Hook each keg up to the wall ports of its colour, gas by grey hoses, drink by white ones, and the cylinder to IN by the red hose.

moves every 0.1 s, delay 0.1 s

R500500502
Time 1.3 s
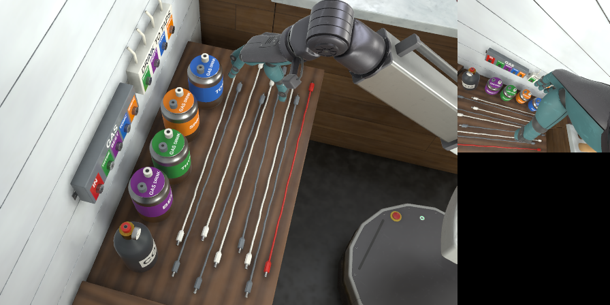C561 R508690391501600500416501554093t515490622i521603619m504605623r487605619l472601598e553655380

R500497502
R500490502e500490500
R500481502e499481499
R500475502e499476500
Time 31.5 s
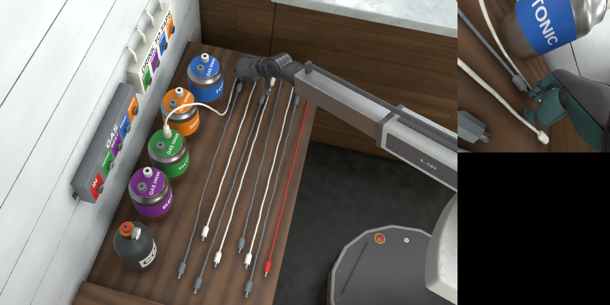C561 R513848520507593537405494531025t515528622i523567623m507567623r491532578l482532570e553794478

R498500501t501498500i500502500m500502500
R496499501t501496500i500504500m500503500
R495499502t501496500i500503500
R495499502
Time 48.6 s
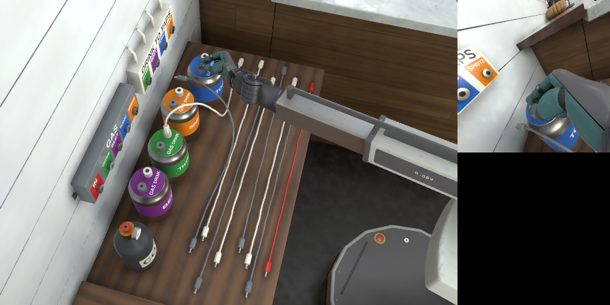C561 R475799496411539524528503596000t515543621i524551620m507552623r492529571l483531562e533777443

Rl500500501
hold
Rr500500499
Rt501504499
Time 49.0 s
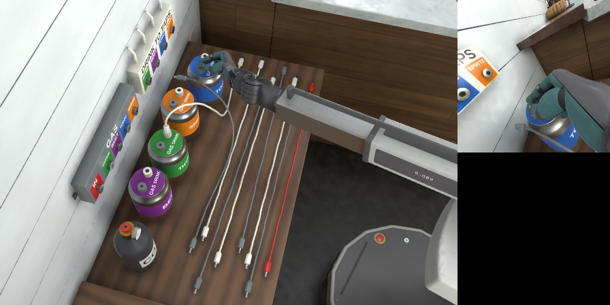C561 R475799496411539524528503596000t515543622i524551620m506552623r492530570l483531562e533777443

Rl501501502
hold
Ri500498499
hold
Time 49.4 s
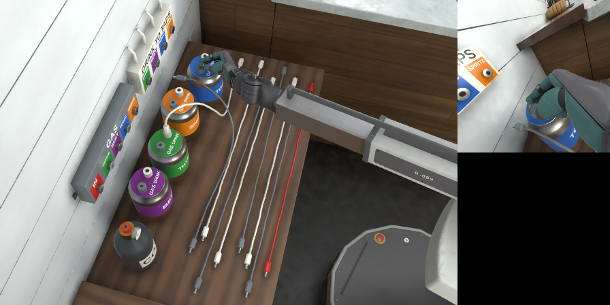C561 R475799496411539524528503596000t515543622i524552620m506552623r492530571l483531563e533777443

hold
hold
hold
R500496501e500496500
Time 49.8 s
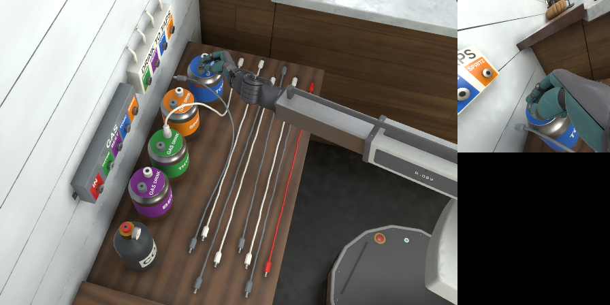C561 R475799496411539524528503596000t515543622i524552620m506552623r492530571l483531563e533777443

R500500501e500500500
Rm500498499e500503500
hold
hold
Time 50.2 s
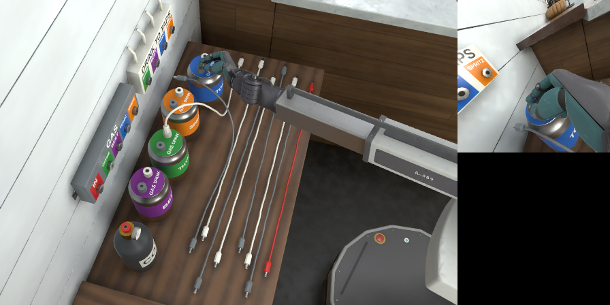C561 R475800496411539524528503596000t515543622i524552620m506552623r492530571l483531563e533778443

hold
R507498498t500503499m500499499r500500499
R516495496500501500500t500498500i500503501m500504500r500500501l500500502
R531495491498506499500t500489500i500510502m500511500r500501503l500501506
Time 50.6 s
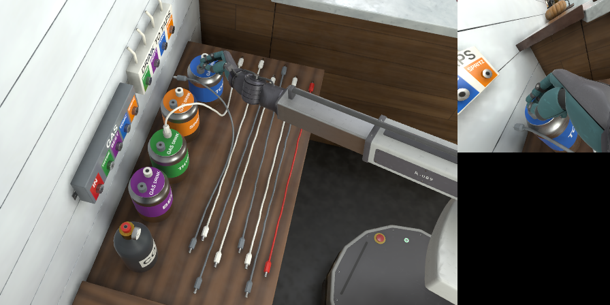C561 R478798495411539525528503596000t515543622i524552620m507553623r492530571l483531563e536777442

R545499487494512497500t500484500i500516503m500515500
R554509484490517495500t500486500m500512500r499501503l500501506
R557520484487521492500i499508501r499501503l500501502
R559526484486523490500l500501502
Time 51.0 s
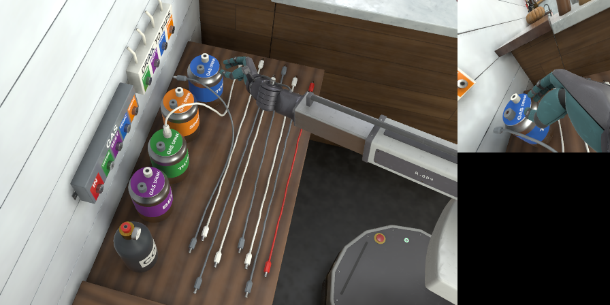C561 R499802489422549539550512586025t515528622i524568623m507568623r491531576l482532569e547773431

R560527484485523489500r500500502l500501502
R561527484484523488500r500500501
R560527484483523487500
R560527484482523487500
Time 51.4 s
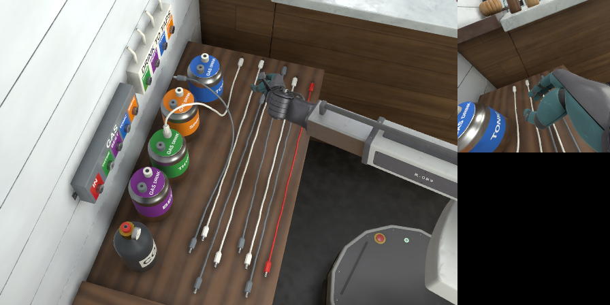C561 R526814482445569548577518562027t515527622i523569623m507568623r491532578l482532570e554772426

R558527485482522486500
R557526487481522485500
R555525488481522485500
R553524488481522486500
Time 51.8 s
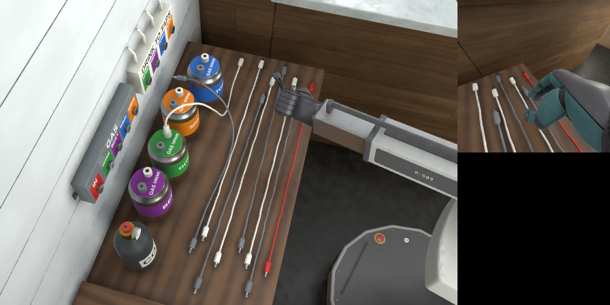C561 R551825475474588540594514530027t515527622i523569623m507568623r491532578l482532570e558773430

R551524489480522486500
R547523491481520486500
R541520493482518487500
R529514495487513491500
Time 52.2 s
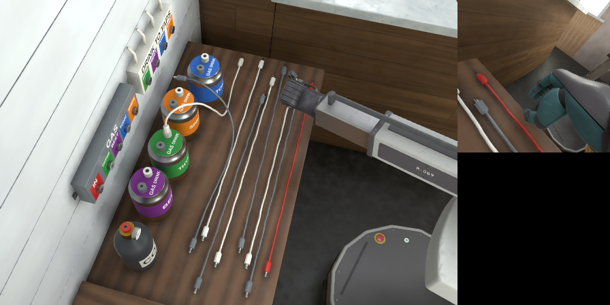C561 R570833470498598521600502503027t515527622i523569623m507568623r491532578l482532570e561778438

R518509497491508494500
R509505499
R503502501498502498500
R500500501
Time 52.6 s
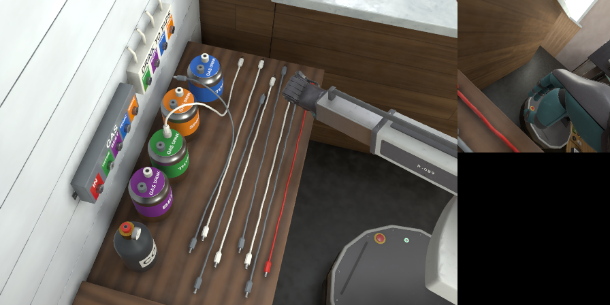C561 R577837468507599510600494493027t515527622i523569623m507568623r491532578l482532570e563782445

hold
hold
B506496500
B516490500
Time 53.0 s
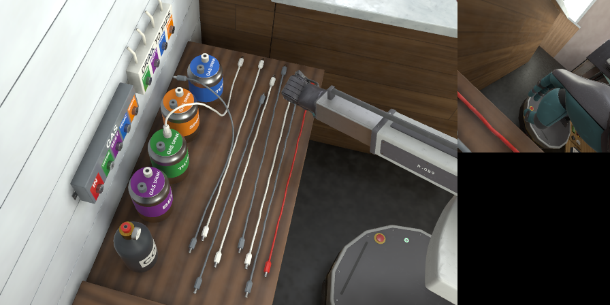C561 R577836469507599510600494493027t515527622i523569623m507568623r491532578l482532570e563782446

B527484501
B537478501
B544473501
B550469500
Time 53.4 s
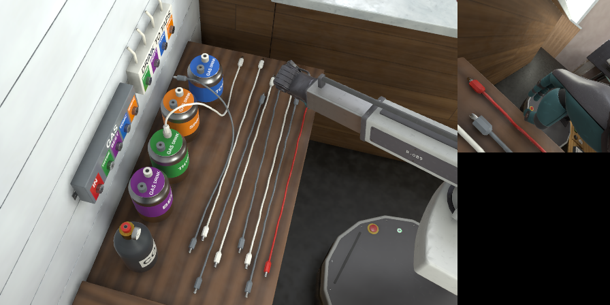C561 R569837484507599510600494493027t515527622i523569623m507568623r491532578l482532570e555783462

B554466501
B556466501
B554467501
B550469501
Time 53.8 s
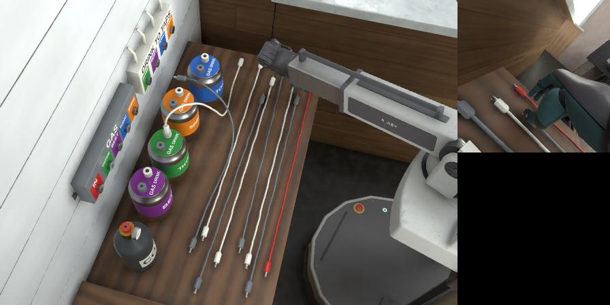C561 R557837509507599510600494493027t515527622i523569623m507568623r491532578l482532570e543782486

B543473501
B535479500
B525485500
B514492500
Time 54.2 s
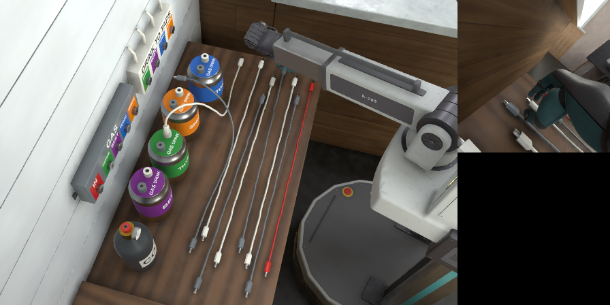C561 R549837525507599510600494493027t515527622i523569623m507568623r491532578l482532570e535782502

hold
hold
hold
hold
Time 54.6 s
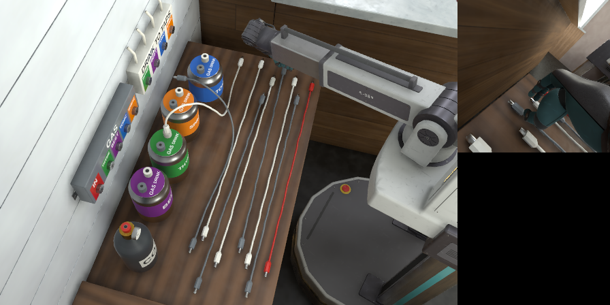C561 R548836526507599510600494493027t515527622i523569623m507568623r491532578l482532570e534782503

hold
hold
R500501500e500500500
Re500499500
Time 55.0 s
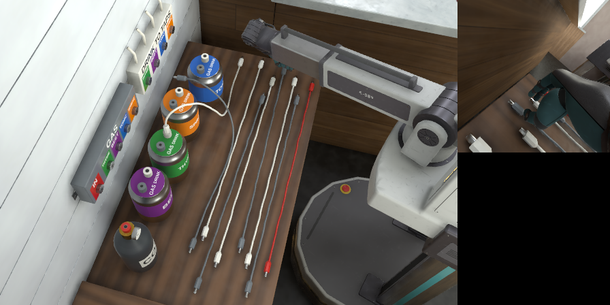C561 R548837526507599510600494493027t515527622i523569623m507568623r491532578l482532570e534782503

Re500498501
Re499498500
Re499498500
R499499501e500498500
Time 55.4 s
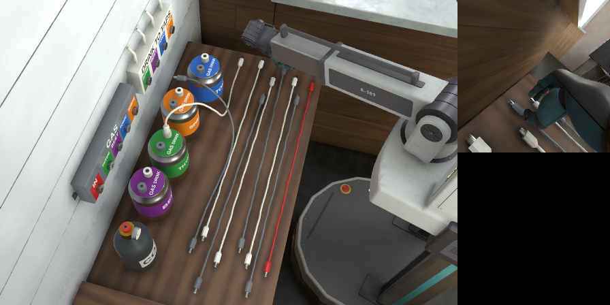C561 R548837526507599510600494493027t515527622i523569623m507568623r491532578l482532570e534781503

hold
Re500499500
hold
hold
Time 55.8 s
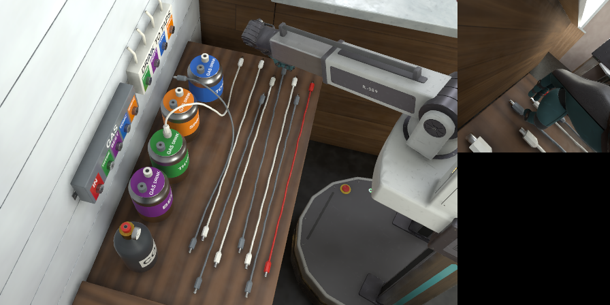C561 R548836526507599510600494493027t515527622i523569623m507568623r491532578l482532570e534781503

hold
hold
R500505503
R500511505500501500500
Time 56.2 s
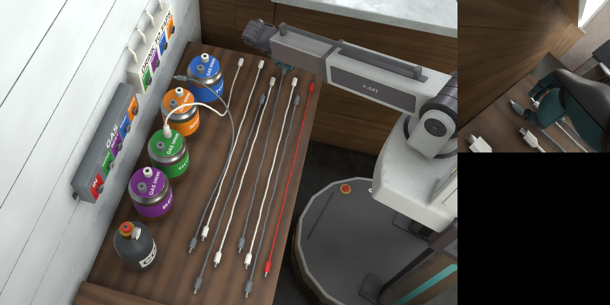C561 R548837526507599510600494493027t515527622i523569623m507568623r491532578l482532570e534781503

R500517506500502500500
R499520507500503500500
R499519505
R499516503
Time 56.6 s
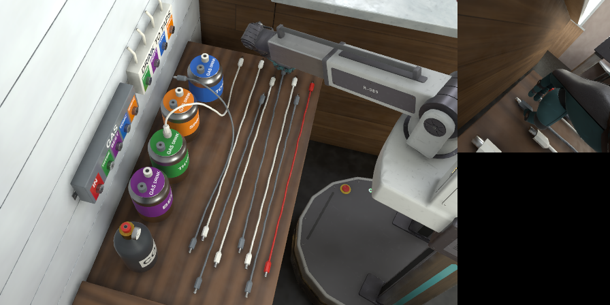C561 R548845528507599510599494490027t515527622i523569623m507568623r491532578l482532570e533788507

R500511501
R500506501
hold
hold
Rt500502501i500496500m500497500
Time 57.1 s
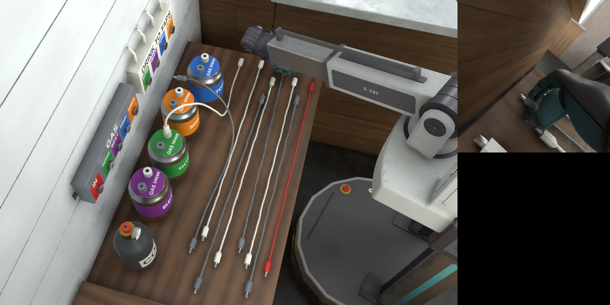C561 R548848529507599510599494490027t515527621i523569623m507568623r491532578l482532570e533791507

R500501501500499500500t500504501i500494500m500495500
Ri500494499
Rt500505500i500494499m500495500
Rt500506499i500495499m500495500
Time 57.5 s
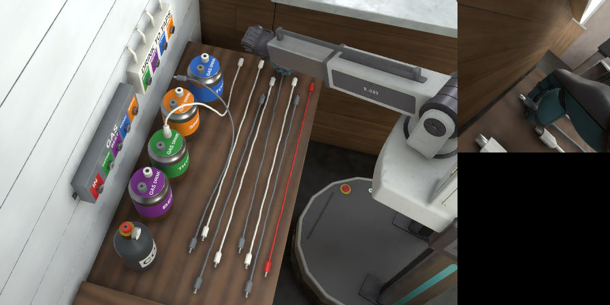C561 R548848529506599510599494491019t515529623i523562622m507563623r491532578l482532570e533790507

Rt500506499i500498500m500495500
Rt500501499i500503500m500495500
Rm500495500
Rt501509497i499498499m499496498r500499498l501500499
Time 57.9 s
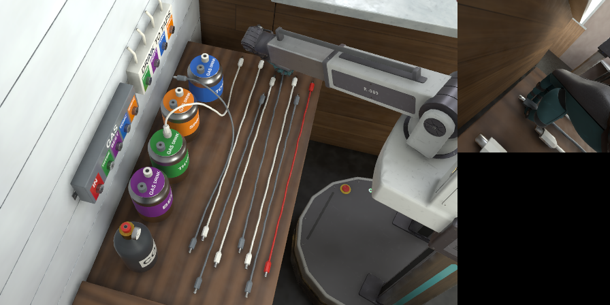C561 R548848529507599510599494491016t515530622i524563622m507559623r491532578l482532570e534790507

Rt502518494i499492498m499494496r500499496l501499496
Rt503524491i499489498m499490495l502499496
Ri499490498m499489495r500499496l502499496
R499499501t502521492r500499496l502500496
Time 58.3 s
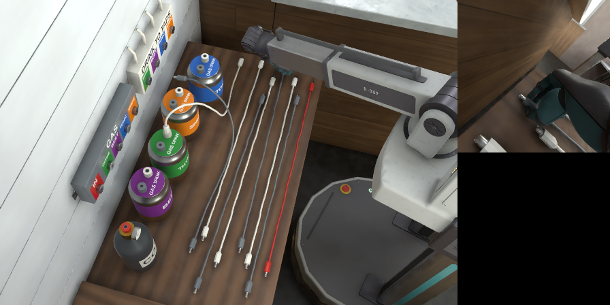C561 R548848529507599510599494491012t515533621i524561623m506559623r491531575l483531566e533791507

R499494501500500501500t502520492i498490497r500499496l501499496
R499486500501500502500r500499496l501499496
R498470497503500505500r500499496l501499496
R494456492504499508500
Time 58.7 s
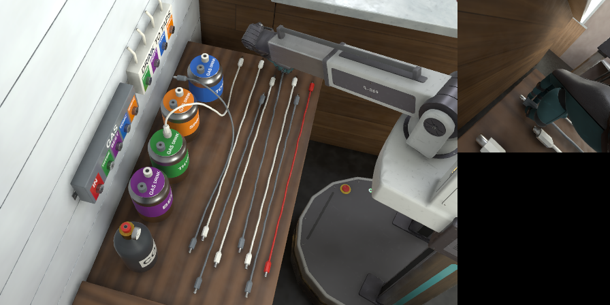C561 R548844529505599511600496491012t515533622i523561622m505559623r492529571l484530561e534788507

R484451482503498514500r500499496l500500498
R473453473502497520500
R467456469500498525500t502520492r500500496l500501499
R466459468497499528500
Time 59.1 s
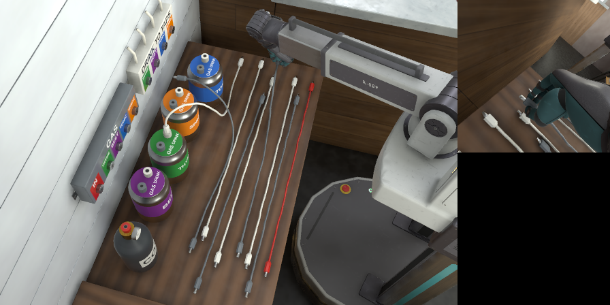C561 R537821518476596515597525494012t515533622i523561622m505559623r492528567l483530558e539761493

R467464470496500529500r500500496l500501499
R467467471495501530500
R468471471493502529500
R468474472491503529500
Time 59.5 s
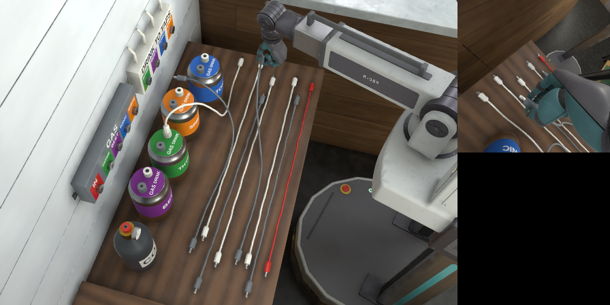C561 R521806506440579511578561489012t514533621i523561622m505559623r492528565l483531556e548747484

R467477473490504529500
R467480474489505528500
R467482474487506527500
R467484474486507527500
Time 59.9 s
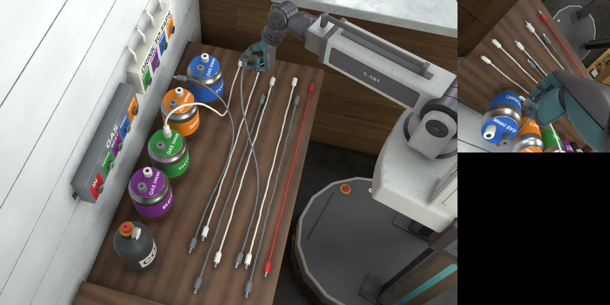C561 R506796494414551507547584473012t514533621i523561622m505559623r492528565l483531556e554744478

R467486474484508525500
R466488474483508524500
R466490474482509523500
R466491474480510521500
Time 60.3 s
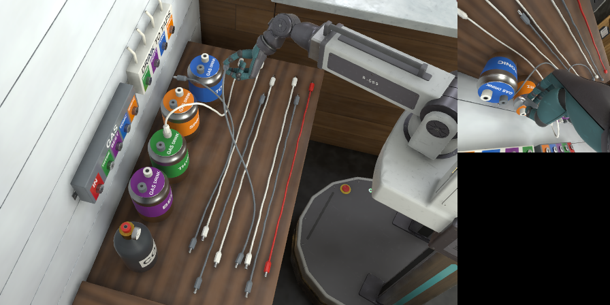C561 R492789483403521511512586450012t514533621i523561622m505559623r492528565l483531556e555750473

R466493474479511519500
R465495475478511518500
R466496475477512516500
R466496475476512514500
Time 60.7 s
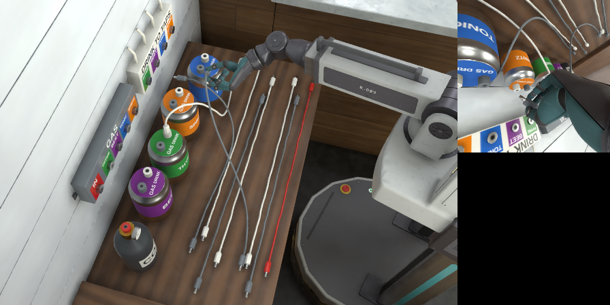C561 R477785472403501525482565427012t514533621i523561622m505559623r492528565l483531556e550758465

R466498474476512512500
R466499475475512510500
R466500477475513508500
R469501479476512507500
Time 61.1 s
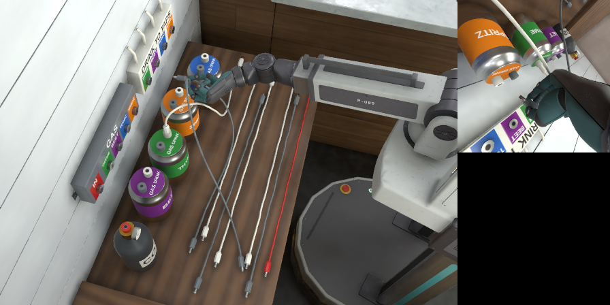C561 R465784463409498541462537415012t514533621i523561622m505559623r492528565l483531556e543764457

R476502483481509505500t504522491i499490498r500501498
R484502490487506502500
R492501496493503501500
Rt503523491i498489497m500487495
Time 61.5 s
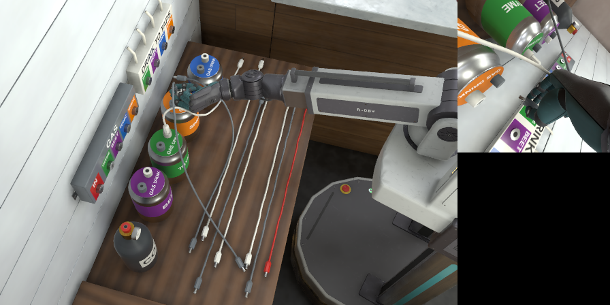C561 R456785457415505552449513415012t514533622i523560622m505559623r492529564l483531556e535768447

hold
hold
hold
hold
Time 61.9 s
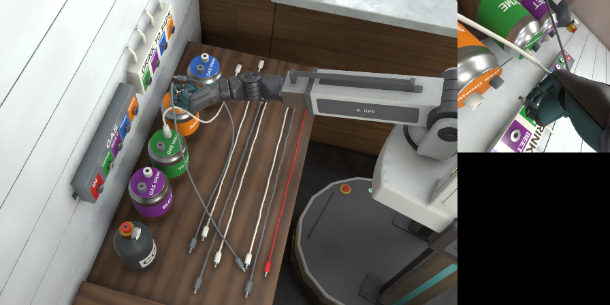C561 R456785457414505552449513415011t514533622i523560622m506559624r492529564l483531556e535768447

R499500502
hold
hold
hold
R497507504497500499500
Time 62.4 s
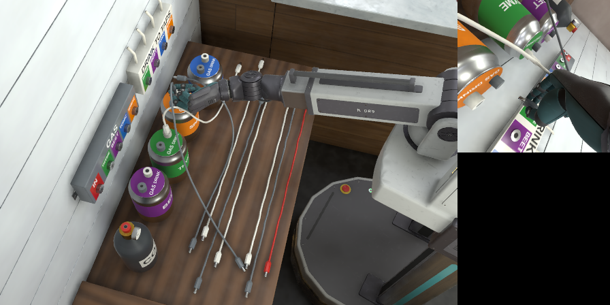C561 R456785458414505551449513415011t514533622i523560622m506559624r492529564l483531556e534768448

R493515506495500498500
R492520507494500498500
R494521506494500498500
R496516504
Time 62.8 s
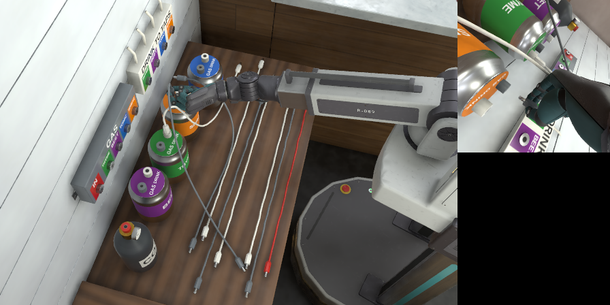C561 R453791460414510551450508414011t514533622i523560622m506559624r492529564l483531556e531773450

R498510502
R500505501
hold
hold
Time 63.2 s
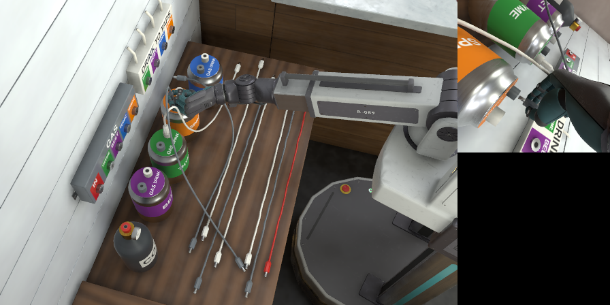C561 R453795460414511551450507414011t514533622i523560622m506559624r492529564l483531556e531775451

hold
R500500501498501500500
R500501502498501501500
R500503502
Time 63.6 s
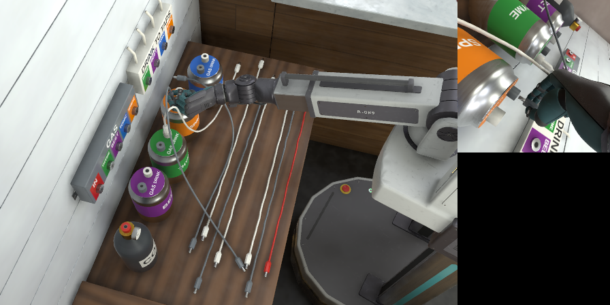C561 R453795460415512551449505414011t514533622i523560622m506559624r492529564l483531556e531776451

R500504501499500501500
R500504501
R500504501500500500500
R499504501
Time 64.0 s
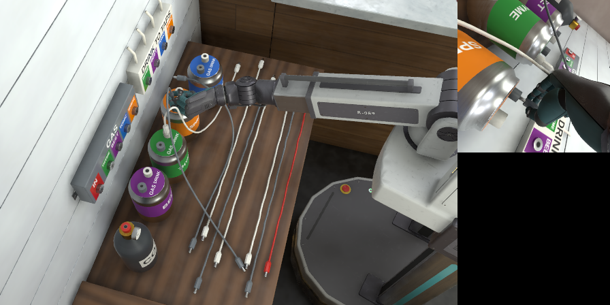C561 R453796460415511551449504414011t513533622i523559622m506559624r492529564l483531556e531777451

hold
hold
hold
hold
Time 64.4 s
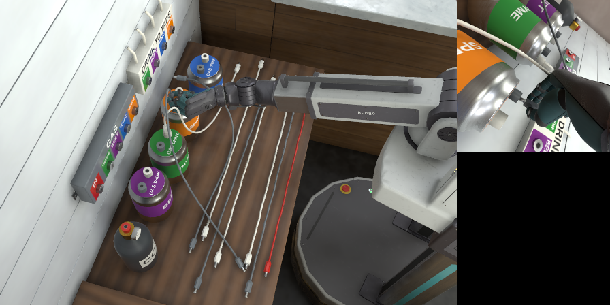C561 R453796460414511551449504414011t512533622i523559622m506559624r492529564l483531556e531777451

R500499503
R500495502
R500494502499500497500
R501496501499500495500
R501498501
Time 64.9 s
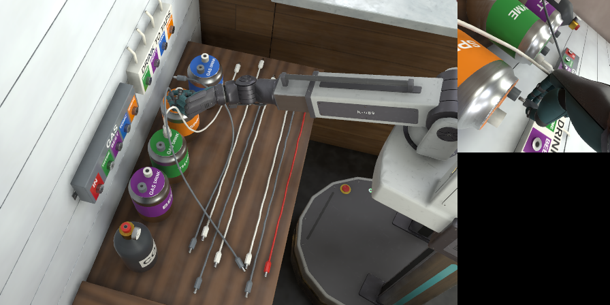C561 R453795460415513551450505414011t513533622i523559622m506559624r492529564l483531556e531775451

hold
hold
hold
R500501501498500500500
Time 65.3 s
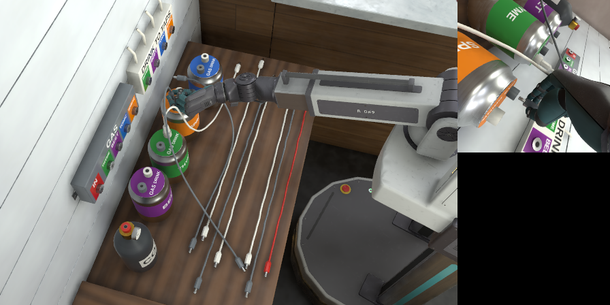C561 R453795460415515551450506414011t513533622i523559622m506559624r492529564l483531556e531773451

R500503501
R500504502498500501500
R500504502
R500505501
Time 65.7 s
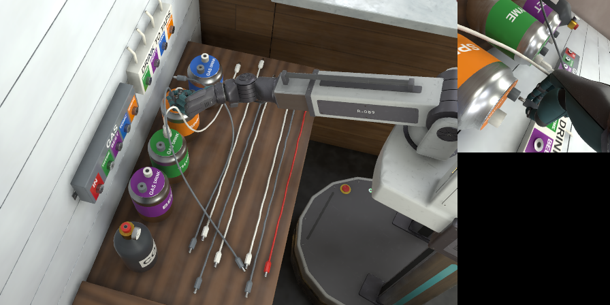C561 R453796460415516550450503414011t513533622i523559622m506559624r492529564l483531556e531775451

R500505501
hold
hold
hold
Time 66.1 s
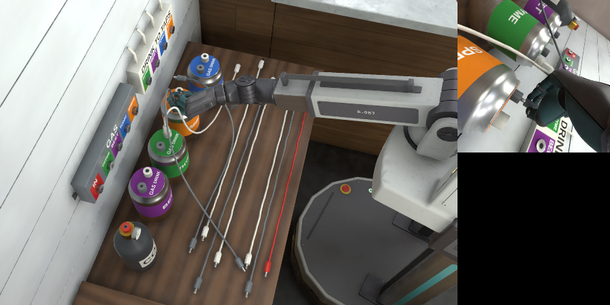C561 R453797460415516550450503414011t512533622i523559622m506559624r492529564l483531556e531776451

R499504502
R500507502
R500508502
R500507503
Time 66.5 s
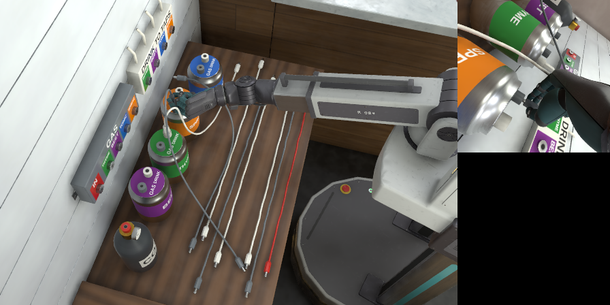C561 R453799460415515550450503414011t512533622i523559622m506559624r492529564l483531556e531777451

R500506503
hold
hold
R499503503t507522491m499488494r499500500l500500502
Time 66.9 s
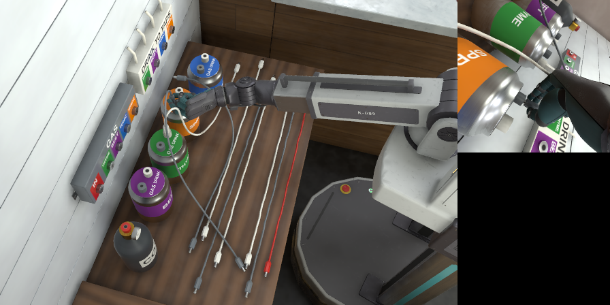C561 R453799460415515550450503413011t511533622i522559622m506559624r492529564l483531556e531778451

R499502503t506512496i500497499m500495497r500500504l501499505
R499501503t505500499i501504500m500503498r499501510l500500508
R499500502t504496500i501506500m501506499r500501507l500500508
R499500502t504495501i501506501m500506500
